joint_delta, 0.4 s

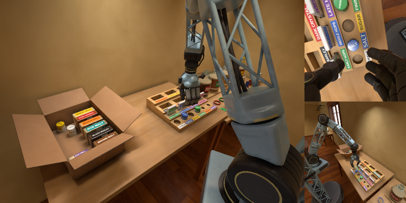R joints 21 29 -46 117 27 45 143, 349 -482 173, -3 -1 -100, -70 71 1, 43, tips 0 -34 176, 30 32 178, 0 32 178, -30 33 178. Torso joints 504. Base. Camera 231 338 667, 32 -78 -54, -91 -40 5

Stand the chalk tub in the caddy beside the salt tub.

R508438593503409499192500t500501500i500500500m500500500r500500500 B500500500
